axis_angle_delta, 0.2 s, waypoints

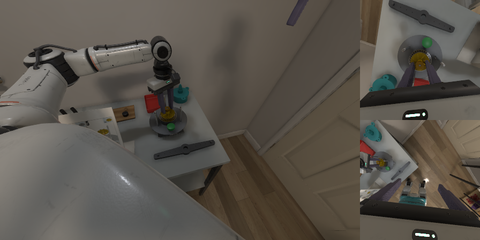R 439 -31 1335, 0 0 -100, 0 -100 0, 128. L 451 343 972, 0 0 -100, -98 20 0, 37. Base. Head 35 48. Camera 135 45 1364, 55 38 -74, 57 -82 0

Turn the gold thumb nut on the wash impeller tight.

right position: 0.0 0.0 0.0
left position: 0.0 0.0 0.0; rotation: 0.00 0.00 1.00 29.9
base: 0.0 0.0 0.0
head: -0.1 0.0
